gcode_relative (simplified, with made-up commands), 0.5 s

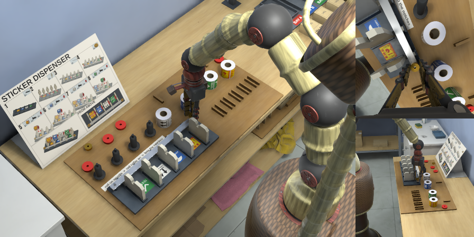R 546 -109 72, 0 0 -100, 88 -47 0, 27. Base. Camera -101 821 1492, 38 -49 -79, -80 -60 -1

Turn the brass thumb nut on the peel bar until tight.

G91 G1 X-0.6 Y0.6 Z0.2 A-0.5 B0.1 C54.4 S33.3
